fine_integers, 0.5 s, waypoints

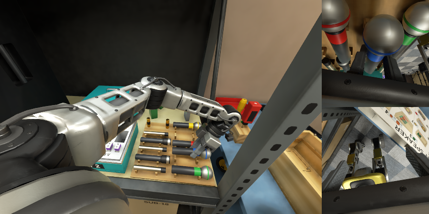R 281 -153 1166, 0 0 -100, 0 -100 0, 110. L 428 176 887, -44 29 -85, -79 -57 22, 30. Base. Head 43 35. Camera 104 60 1344, 59 56 -58, 68 -73 0
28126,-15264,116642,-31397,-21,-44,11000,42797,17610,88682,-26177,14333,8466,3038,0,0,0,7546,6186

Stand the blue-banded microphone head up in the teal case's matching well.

28089,-15232,116655,-31402,-20,-54,11000,39346,22944,97390,-28551,16386,4114,0,-31,1,1,7545,6186
